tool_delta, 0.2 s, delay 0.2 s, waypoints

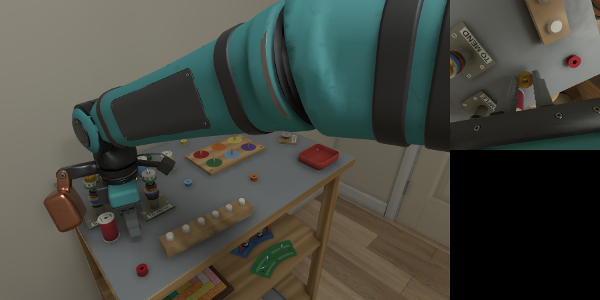R -196 413 430, 1 100 0, 36 0 -93, 23. Camera 456, -1 50 87, 100 3 0

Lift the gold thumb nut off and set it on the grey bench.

R500500527500499500490
